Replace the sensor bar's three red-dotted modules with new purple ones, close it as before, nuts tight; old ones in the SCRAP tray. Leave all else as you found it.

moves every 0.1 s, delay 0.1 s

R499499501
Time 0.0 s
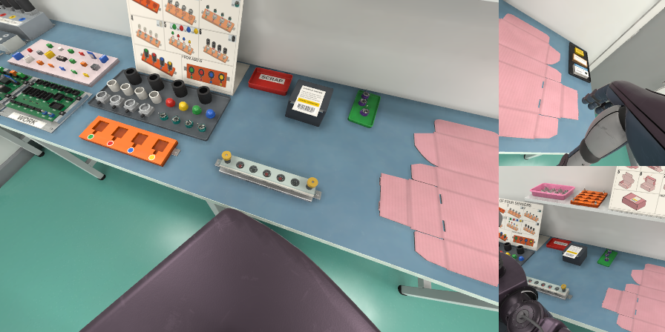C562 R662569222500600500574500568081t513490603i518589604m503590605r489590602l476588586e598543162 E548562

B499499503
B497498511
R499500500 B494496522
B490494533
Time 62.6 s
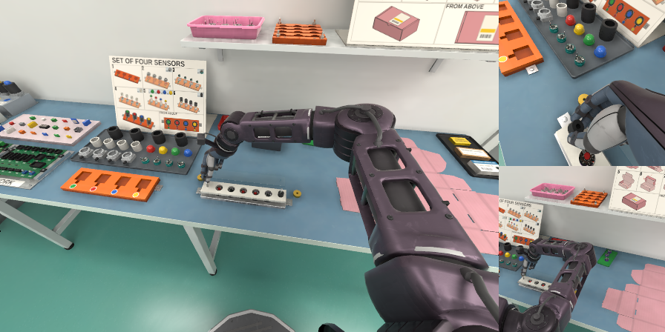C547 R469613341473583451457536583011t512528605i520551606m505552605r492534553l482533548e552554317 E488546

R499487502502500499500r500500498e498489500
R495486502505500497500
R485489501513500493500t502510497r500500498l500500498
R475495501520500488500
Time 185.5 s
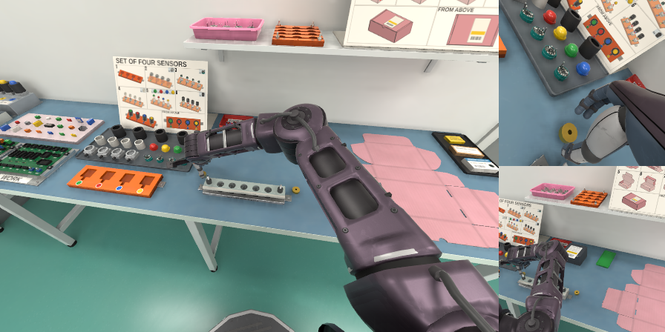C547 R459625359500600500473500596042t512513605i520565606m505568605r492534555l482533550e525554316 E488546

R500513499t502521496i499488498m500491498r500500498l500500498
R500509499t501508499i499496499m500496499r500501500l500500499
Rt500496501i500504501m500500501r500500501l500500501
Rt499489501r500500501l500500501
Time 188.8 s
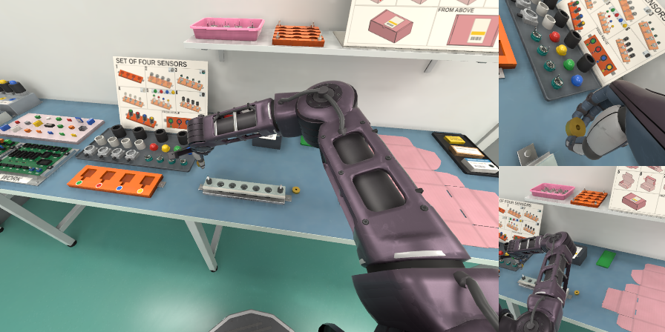C547 R463609354500600500454499589018t512523604i520554605m505552605r492533550l482533545e536543316 E488546

R512500478500465500500t501512497l500501499e530497498
R509509482500473500500i499493498r499501499e521504499
R505515489499484500500
R501514495499493500500t501509497i499494498l500501499
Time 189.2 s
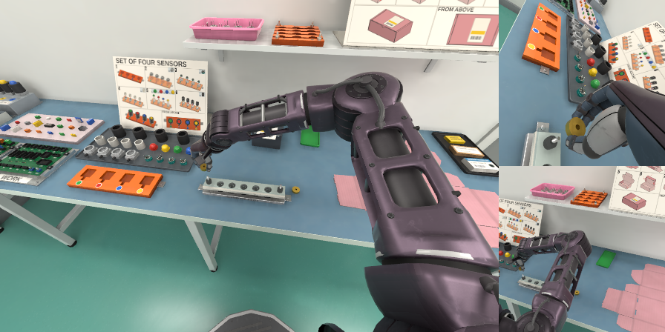C547 R468607346500600501420499560018t512523604i520554606m505552605r492535548l482534543e548541316 E488546

R500508498t501508498i499495498m500496498r500501499
Ri499496499
Rr500501500
Rl500500501
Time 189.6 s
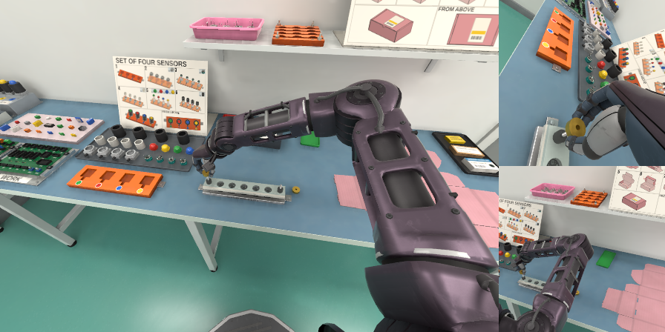C547 R468611345499600500416500554018t512522604i520554605m505552605r492536547l482535542e549544316 E488546

hold
hold
R499502500499500500500
R499505500498500500500
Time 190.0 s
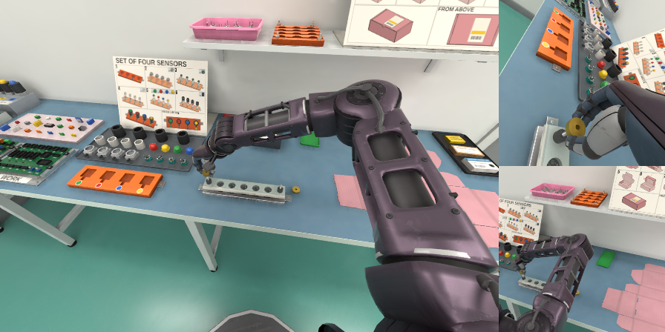C547 R468611345499600500416500555018t512523604i520554605m505552605r491536547l481535543e549544316 E488546

R499506500498500500500
R499506500
R499506499500501500500
R500506498500505500500
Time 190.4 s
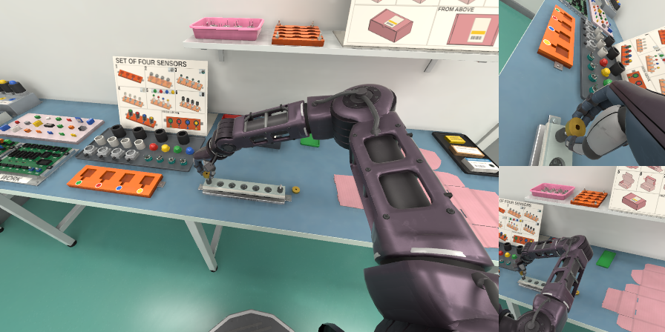C547 R468614346499600497416501554018t512523604i520554605m505552605r491536547l481535543e548545316 E488546

R500504498500514500500
R500501499500525499500
R500500498501537499500
R500500498501546499500e480501501
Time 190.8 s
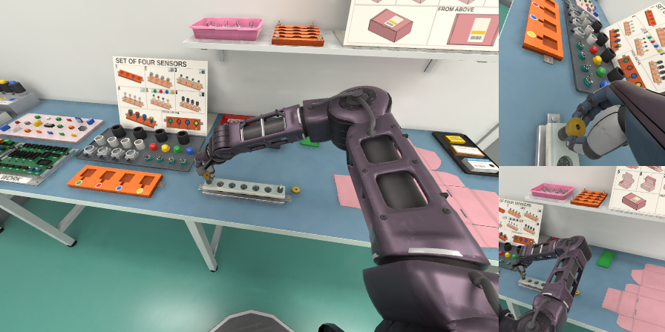C547 R468615345500600497432502573018t512523604i520554606m506553605r491536547l481535543e547546317 E488546

R499500498501550500500
R499500498500551500500t503510498i500494499e464501500
R499500498500549500500t503511497i500494498m499495498l500500499e457490496
R500500498500546500500t503512497e454480492
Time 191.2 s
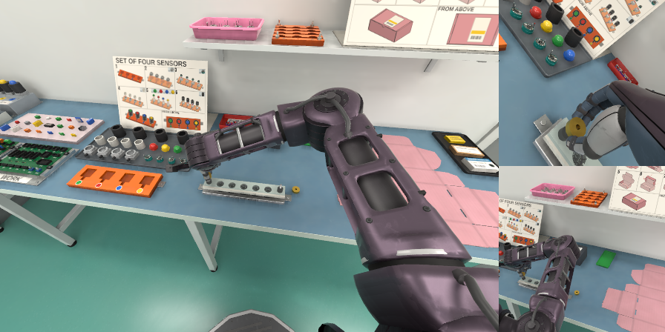C547 R469616345498600499493501600018t512523604i520554606m506553605r491536547l481535543e537548317 E488546

R500499499500536500500i499494498e460480490
R500499499500525500500e473487492
R500499499500513500500t504511497
R499499500500505500500
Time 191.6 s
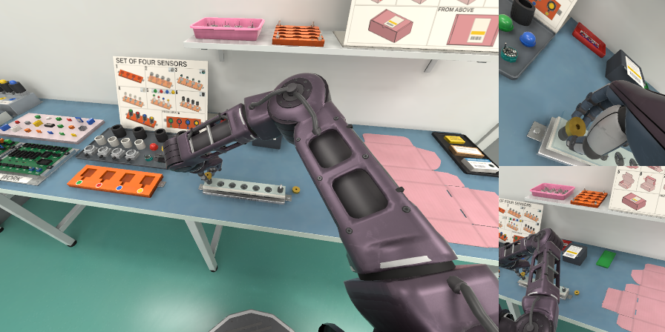C547 R469616345497600500537501593017t512523604i521554605m505552605r491536547l481535542e522541314 E488546

Rt504508498i499495499m500497499
Rt503509498
Rt503510497
R501500502500500499500t502505499i499497499m500498500
R503499507500500498500t500501500i500500499m500499500
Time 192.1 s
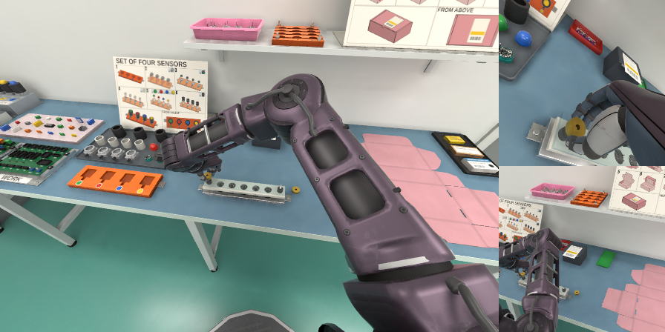C547 R469616345498600500539501592018t512523604i521554605m505552605r491536547l481535542e521541313 E488546

R501499511500498497500t500498500i500503500m500503500
R497500513500495498500t500498500i501506501m500506500
R495501513500493499500t502498499i500511500m500512500r500500501l500500501
R496501514501492500500i500508500r500500503l501498503e500501500
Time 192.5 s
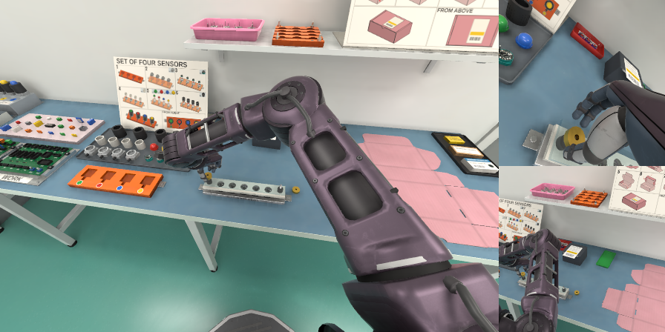C547 R469615349500600499535500594033t509510605i521557606m505555605r491536547l481535542e520542314 E488546

R499500515501492500500t505505499i499505500r500499504l500499503e503498500
R504500514500492500500t504509499r500497504l501498505
R508500511500492500500t501512499r500498504l500500503
R511500507500492500500t497513500r500499504
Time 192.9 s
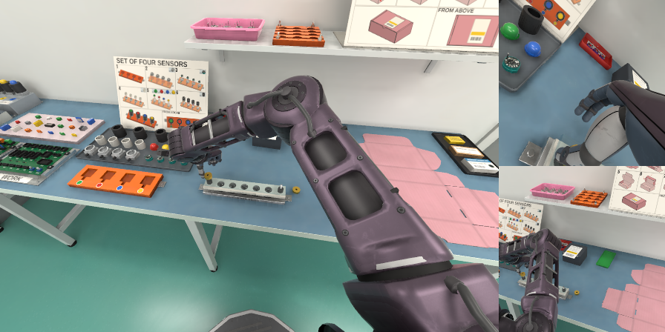C547 R468615354500600500525500597044t519507604i520564605m505563605r492534552l482533547e521542314 E488546

R512500501500492500500t493511500m501501500l500500501
R511501495500491500500t491506500l500500501
R508501490500491500500t491501500r500500501e518500503
R503501487500491500500t492497500l501500501e516503503
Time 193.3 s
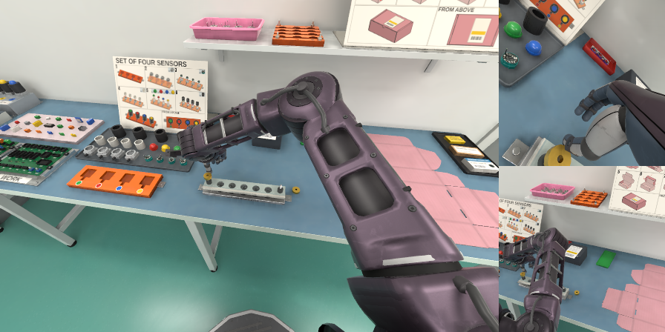C547 R472615354500600500514500599029t515522603i520564605m506564605r492534555l481534549e526540314 E488546

R498500486500491500500t495494501e511503502
R493499487500491500500t498493501e505502501
R490500490500491500500t501493501l500499501e500500500
R487500494500492500500t503494501
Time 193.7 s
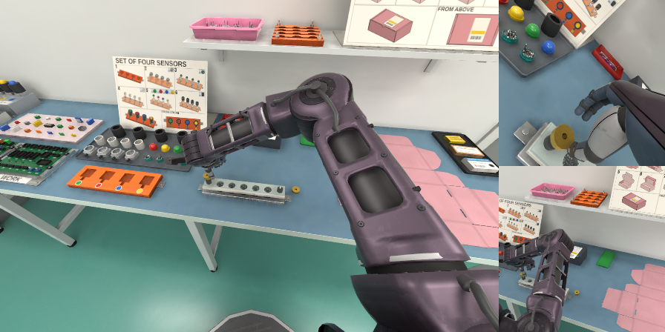C547 R471615349500600500502500600035t507517604i520564605m506564605r492534556l482533549e531541315 E488546

R486500498500492500500t505495501
R485499502500492500500t507497501e496508501
R487499507500492500500t509501500e498511502
R491500511500492500500t509505500e501511502
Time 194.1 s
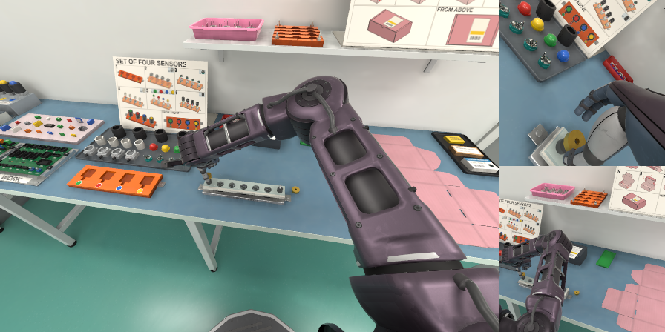C547 R466616349500600500490500600045t508506605i520564605m506564605r492534556l482533550e529542316 E488546

R496500513501492500500t507508500e504506501
R501500513501492500500t503510500e508504501
R505499511501492500500t499511499
R509500508500492500500t495511499
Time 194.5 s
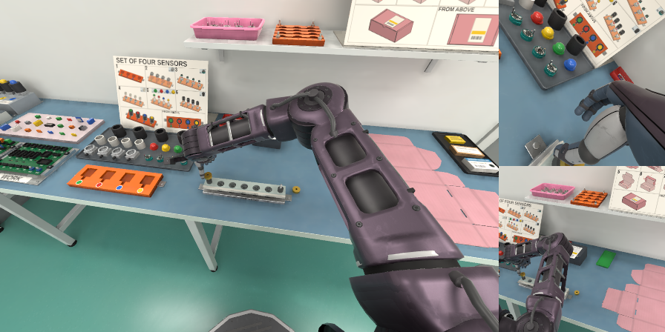C547 R465615354500600500479500598042t521509605i520564605m506564605r492534556l482533550e531545316 E488546

R511500503500492500500t493508499
R512501497500492500500t491503500
R510501492500492500500t490498501
R506501487500492500500t491493501
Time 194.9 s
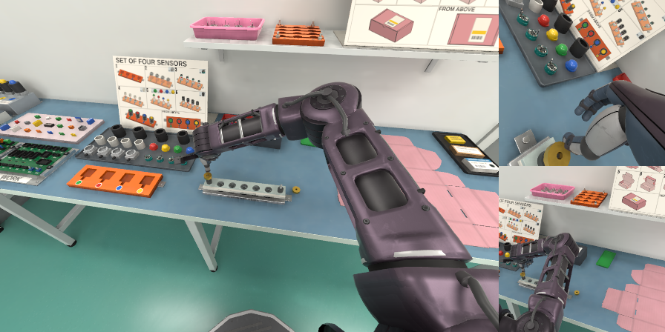C547 R468615354500600500469500595028t516524603i520564605m506564605r492534556l482533550e536545316 E488546

R501500485500491500500t493490501
R497500485500491500500t497488501
R492500487500492500500t501489501
R488500491500492500500t503492501
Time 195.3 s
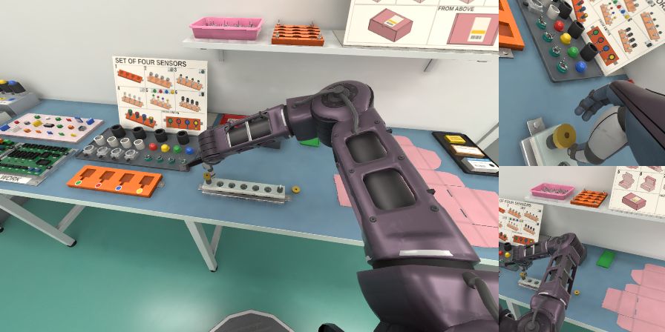C547 R468615349500600500457500591037t506515604i520564605m506564605r492534556l482533550e540544317 E488546

R486500496500492500500t505496501
R486500501500492500500t506499501
R488500505500492500500t506503500
R490500508500492500500t506507500e492500500
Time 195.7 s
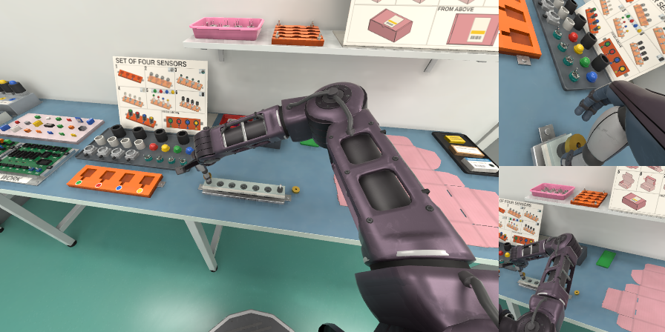C547 R463616348500600500448500585048t510504605i520564605m506564605r492534556l482533550e538545317 E488546

R493500511500492500500t504511500
R498499512501492500500t501513500
R503500512501492500500t497514499
R509500509501492500500t494512499
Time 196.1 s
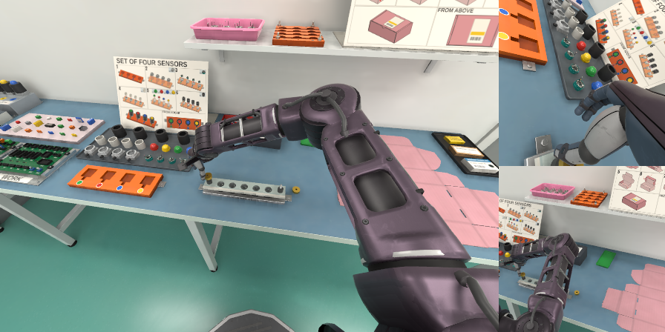C547 R461616352500600500438500579042t520510605i520564605m506564605r492534556l482533550e536546317 E488546

R512500504500492500500t491507499
R513500498500492500500t491501500
R512501493500492500500t492496501
R509501489500492499500t494492501
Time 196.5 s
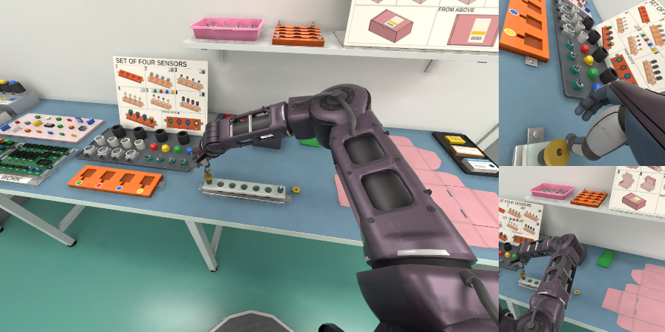C547 R465616353499600500430500571027t513524603i520564605m506564605r492534556l482533550e540546317 E488546

R505501487500492499500t497489501
R500500485500492500500t500488501
R498500487500493500500t503488501
R498500492t506491501
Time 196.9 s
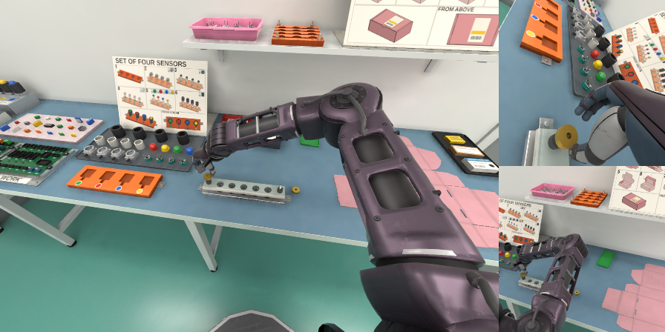C547 R466616348500600500422500563037t505515603i520564605m506564605r492534556l482533550e543545316 E488546

Rt508495501
Rt505500501
Rt502504501
R499500499t501505500
R495499497t500505500
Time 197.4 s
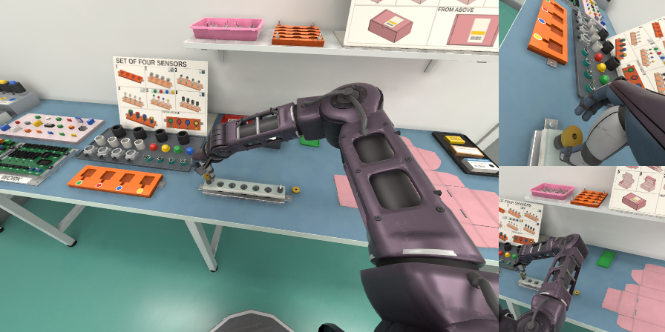C547 R466616347500600500421500561043t512509605i520564605m506564605r492534556l482533550e544545317 E488546

R490499495t500505500
R486500498t501506500e488499500
R485500502t503508499e485499500
R487499507t503511499
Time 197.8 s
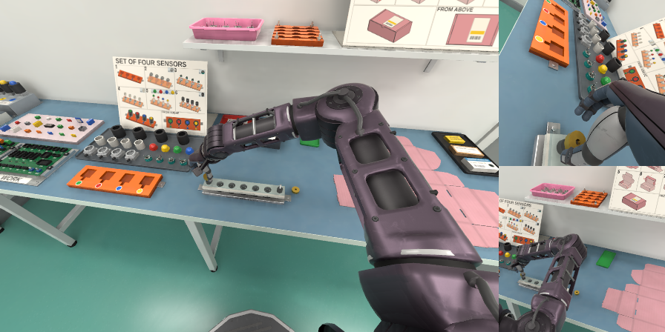C547 R463616347500600500421500561045t511506605i520564605m506564605r492534556l482533550e541545317 E488546

R491499511t501514499
R497500514t497514499
R503500514t495511499
R509500510t493505499
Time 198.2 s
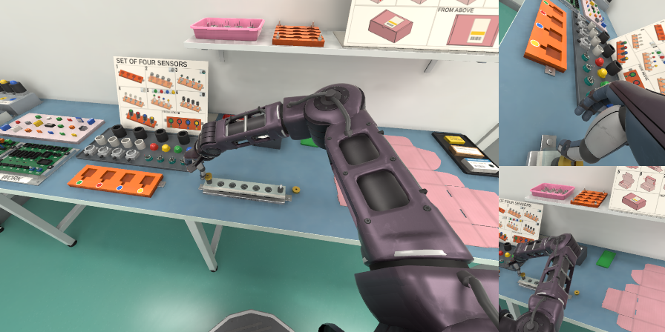C547 R460616350500600500421500562035t519516604i520564605m506564605r492534556l482533550e538546317 E488546

R512500505t494500500
R512500499t497496501
R511500494t499494501
R508500490t501493501
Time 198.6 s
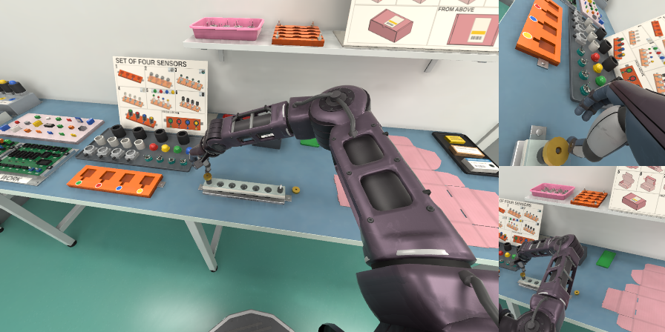C547 R464616352500600500421500562030t511521603i520564605m506564605r492534556l482533550e541546317 E488546

R505500487t502491501
R500499485t503491501
R495499486t505492501
R489499490t507496501e492497500
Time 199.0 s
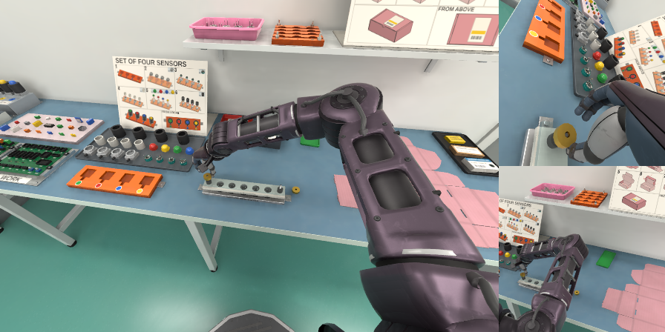C547 R466616349500600500421500561037t508515604i520564605m506564605r492534556l482533550e544545316 E488546

R486500494e488498500
R485500500t507503500
R486500504t505507500
R489499510t503510500
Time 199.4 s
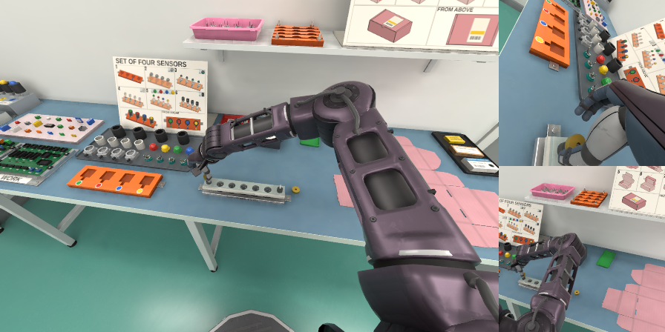C547 R462616347500600500421500561047t514505605i520564605m506564605r492534556l482533550e540545317 E488546

R494499512t499512500
R500499513t496512499
R506500512t493510499
R511500508t492505499
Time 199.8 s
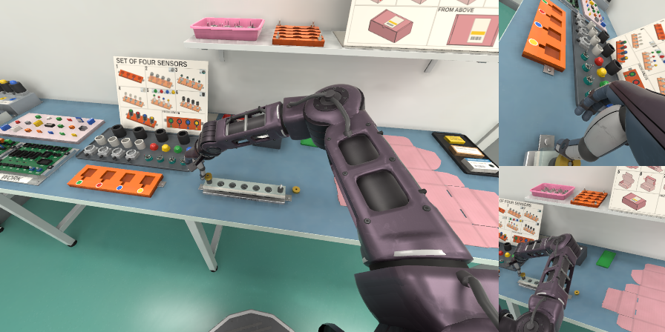C547 R460616351500600500421500561037t521515605i520564605m506564605r492534556l482533550e538546317 E488546

R514501503t491501500
R515500497t492496500
R513501492t493493501
R508500487t496491501
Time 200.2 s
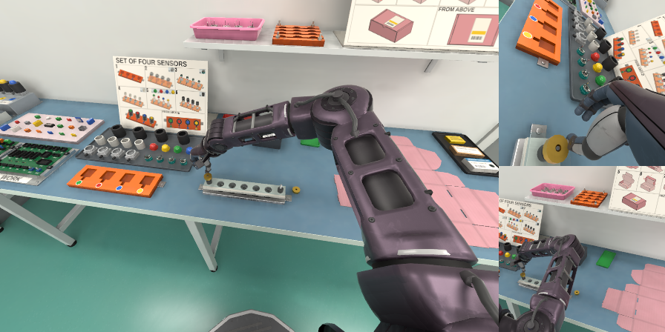C547 R465616352500600500421500561027t512524603i520564605m506564605r492534556l482533550e542546317 E488546

R502499484t499491501e505494499
R495499485t502493501e499494499
R489500487
R485500492t505498501
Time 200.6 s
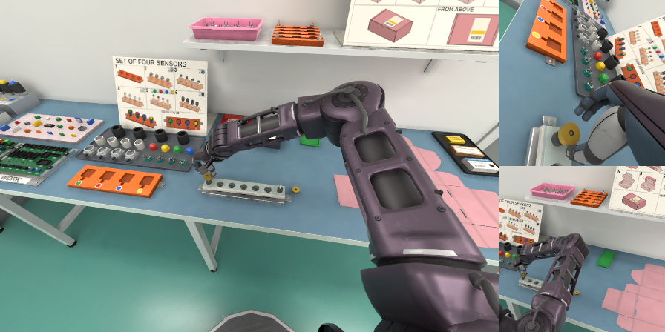C547 R466616347500600500421500561039t507513604i520564605m506564605r492534556l482533550e544544317 E488546

R484500498t505502500
R485499504t505505500
R488500510t502507500
R494499513t500507500
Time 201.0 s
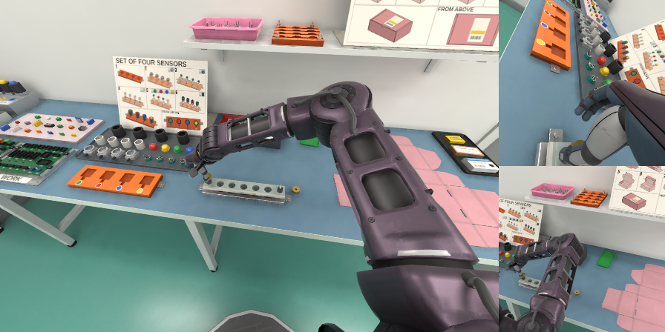C547 R461616346500600500421500561043t514508605i520564605m506564605r492534556l482533550e539545317 E488546

R500500515t498506499
R506500514t496505499
R511500511t494503499
R515500505t494500500
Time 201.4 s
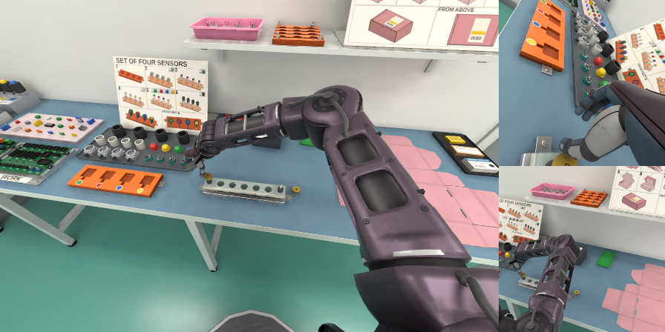C547 R460616352500600500421500561034t517518604i520564605m506564605r492534556l482533550e537546317 E488546

R517501498t495497500
R514500492t497495501e513493499
R509500487t499495501
R502499484t500495501
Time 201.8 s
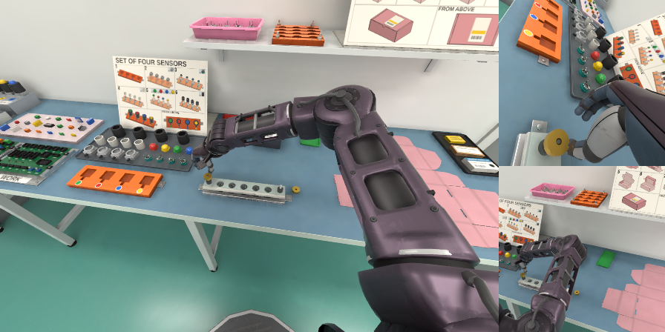C547 R466616352500600500421500562033t510518604i520564605m506564605r492534556l482533550e542546317 E488546

R499500484t502496500
R501500486
R505500489t505499500
R505500493t504500500
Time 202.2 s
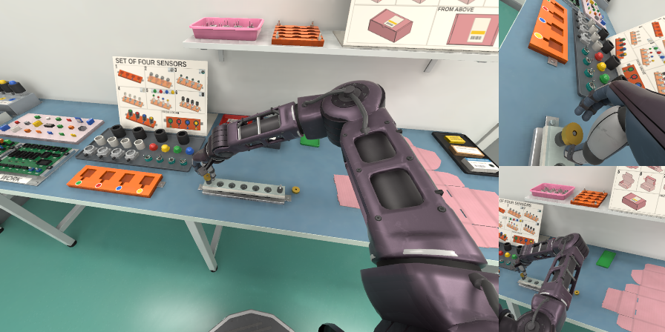C547 R467616346500600500421500561039t510513604i520564605m506564605r492534556l482533550e545544317 E488546

hold
Rt502501500
hold
hold
Rt499505500i500495500m500496500
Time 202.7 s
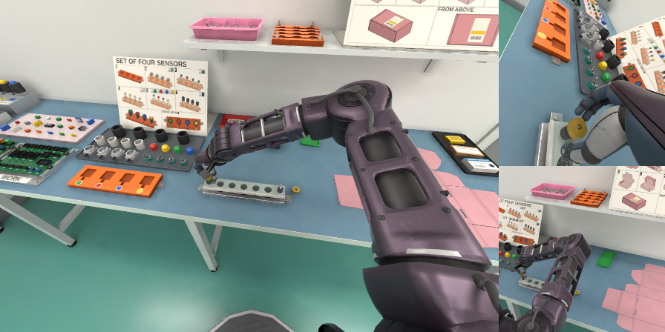C547 R468616345500600500421500561038t514513604i520564605m506564605r492534556l482533550e546544316 E488546

hold
Rt499505500i500494500m500496500
Rt499504500i500494500m500496500
Rt500504500i500494500m500496500
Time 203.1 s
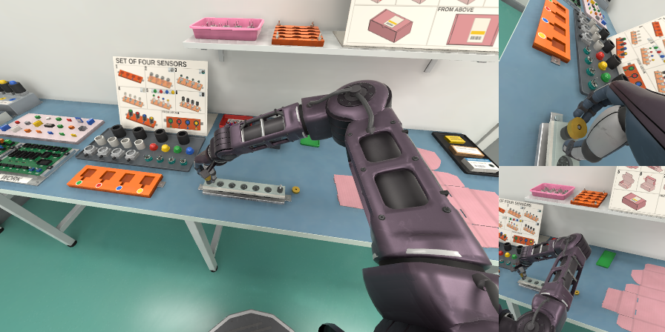C547 R468616345500600500421500561030t513517604i520558606m506560605r492534556l482533550e546544317 E488546

Rt500504500i500494500m500496500
Rt500505500i500499499m500496500
Rt500505500i500500499m500496500
Rt500505500m500496500
Rt500503500m500501500
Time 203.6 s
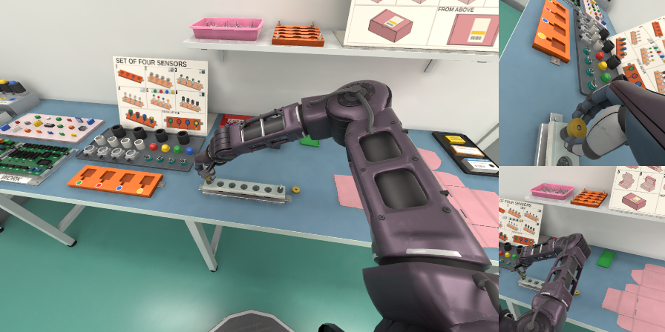C547 R468616345500600500421500561021t513522605i520556605m506555605r492534556l482533550e546544317 E488546

Rt501511497i499494499m499495498r500500499l500500499
Rt502522492i498488497m499489495r500500497l501500498
Rt503530487i498484495m499484493
Rl501500498
R499500499500504500500t501522492i498488496m500488495r500500498l501500498
R499500500500512500500t501520493i498490497m500489496r500500498
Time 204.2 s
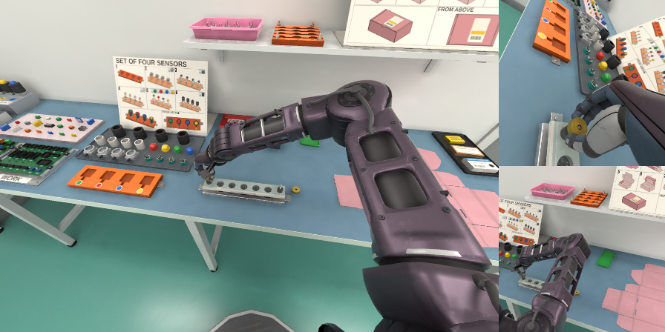C547 R468616345500600500421500562016t514525604i521553605m505554605r492533553l483533548e546544317 E488546

R499500500500522500500r500500498l500500498
R500500499500534500500t502522491i498489496m499488495r500500498l500500498e487502501
R500500500500542500500t502521492i498490496r500500498
R499500500500547499500t502523491i497489496m499487494r500500498l500501498
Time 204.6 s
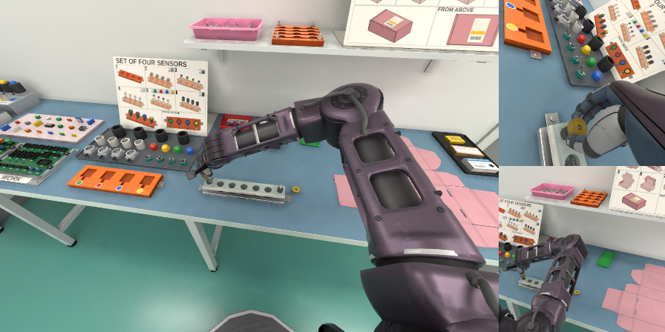C547 R468616345500600500448500585017t513524604i521553605m506554605r492533550l482533545e544545317 E488546

R500500500500548499500t502522492i498490497m499488495r500501498e465504499
R500500499500549500500t503521492i498491497e456493495
R501500499501548500500l500501499e451483490
R501500499501547499500r500501499e450482486
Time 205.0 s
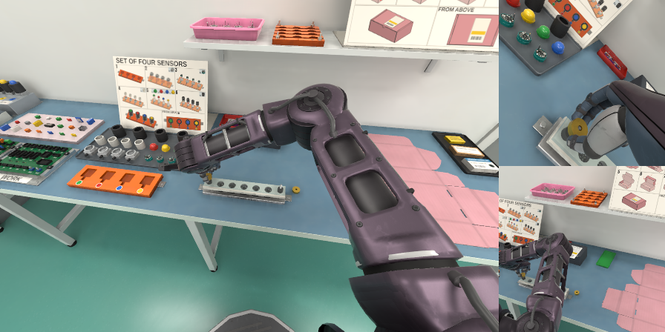C547 R468616345500600499512501599017t511524604i520552605m505554605r492534548l482534544e530545316 E488546

R501500499500540499500t505523492
R501500499500530500500t506526490i498489496m499487494l500501499e472497490
R501500498500519500500t506528488i498488495m499485493r499501499
R501499498500509500500t506530487m499484493e489496495
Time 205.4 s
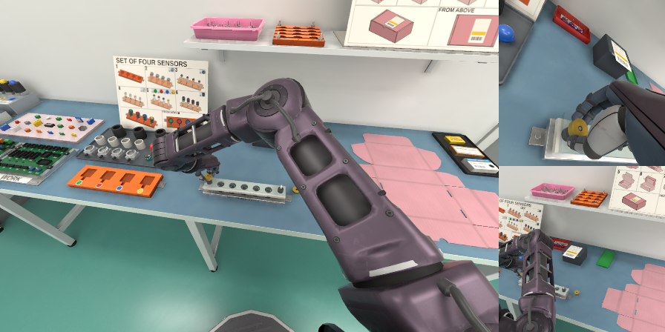C547 R468616345500600500558500582016t511524604i520552605m505554605r492535548l482535543e515542311 E488546

hold
Ri497488496r500501500
hold
Rt505522492i498491497m500488495
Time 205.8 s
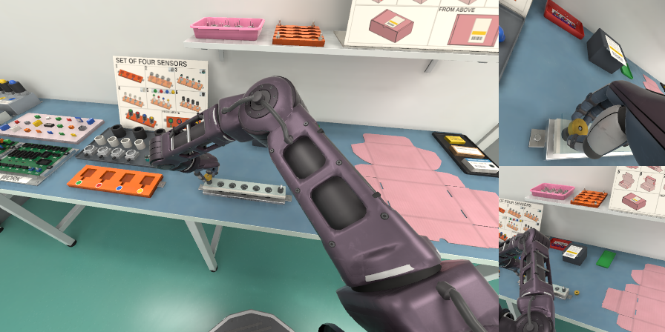C547 R468616345500600500562500579016t511525604i520552605m504554605r491536547l482535542e512541310 E488546

R502500498t502508498i500496499m500496499
R502501498t500499500i501501500m500501500r500499500
Rt500497500i500503500m500503500
Rt499496500i500505500m500505500
Rt500490500i500510500m500510500r500500501l501498502
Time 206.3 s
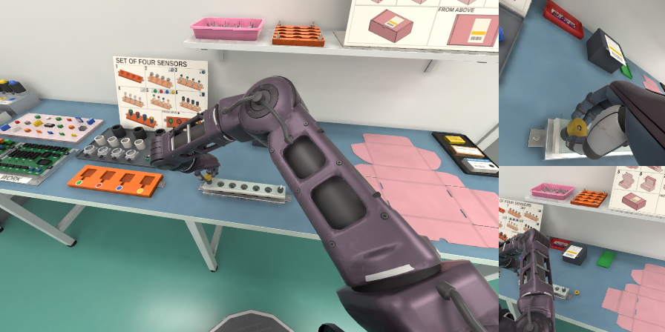C547 R469616345500600500562500579020t512522604i521554605m504556605r492535547l482535542e512541310 E488546

R499500499t500490500i499511500m501510500r500499505l500498504
R499494499t501490500i499508500m502509500
R501487499500499500500t501496500i499503500r500499503l500499505
R510481499500494500500t500501500i500499500m501500500r500500502
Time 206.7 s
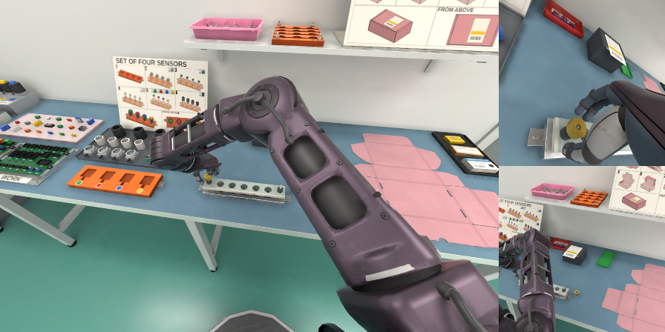C547 R468616345500600500562500579041t512513604i520565605m505566605r492534551l482533546e512540310 E488546

R521480498500488500500t500503500m500497500r500500502l501500503e527473502
R536482498500481500500e543467502
R548486497500476500500r500500502e558469502
R556491497500472500500m500499500e570476500
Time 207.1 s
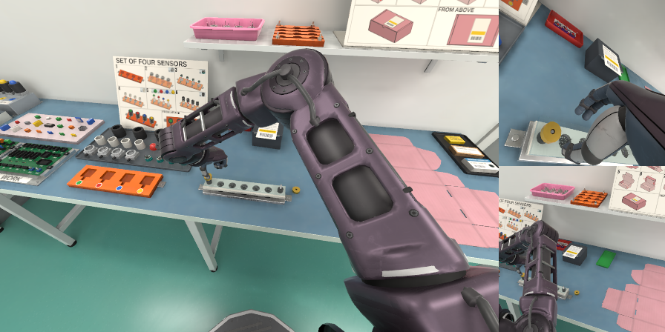C547 R476609345500600500549500587039t513514604i520564605m506565605r492534553l482533549e522531311 E488546

R558495496499470500500e580489498
R558499495499469500500r500500501e590508495
R558501495500469500500e596524488
R557505496500470500500e593534478
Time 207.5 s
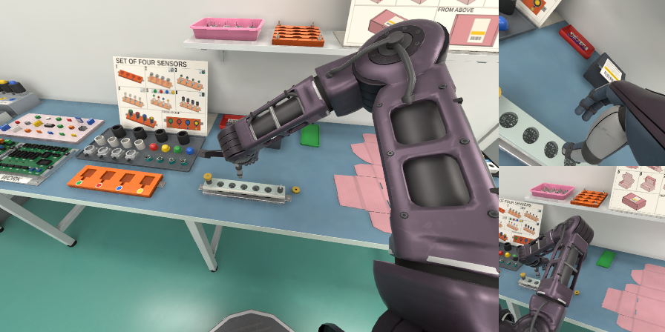C547 R499606344500600500510500599038t513514604i520564605m506564605r492534555l482533550e554526311 E488546

R557507496500470500500e589539466
R556511496500471500500e578540458
R555515496500472500500e563539455
R549522497500474500500e548536458
